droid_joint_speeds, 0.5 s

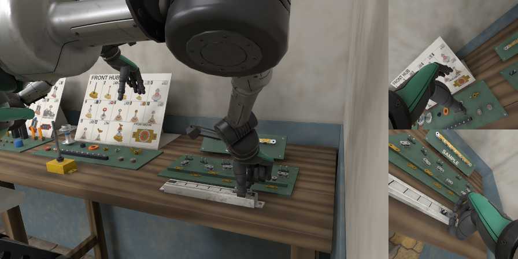R joints 42 97 -70 117 45 -28 53, 405 -420 27, 0 0 -100, 100 -5 0, 8, tips 18 30 106, 18 61 108, 7 45 63, -10 43 55, -22 42 50. L joints 58 3 -34 88 12 -100 34, 589 24 223, 0 0 -100, -100 0 0, 96, tips 15 12 123, 21 -106 124, 4 -106 125, -13 -107 122, -28 -104 102. Torso joints 285. Base. Camera -210 -598 370, 86 43 -28, 43 -90 -6

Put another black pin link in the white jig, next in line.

[0.05, -0.25, 0.19, -0.26, 0.38, -0.16, -0.47, 0.94, 0.000, 0.003, 0.000, 0.000, 0.000, 0.000, 0.000, -0.004, 0.021, 0.001, -0.006, 0.019, 0.001, -0.006, 0.015, 0.00, 0.00, 0.00, 0.00, 0.00, 0.00, 0.00, 0.00, 0.000, 0.000, 0.000, 0.000, 0.000, 0.000, 0.000, 0.000, 0.000, 0.000, 0.000, 0.000, 0.000, 0.000, 0.000, 0.000, 0.000, 0.000, 0.000]
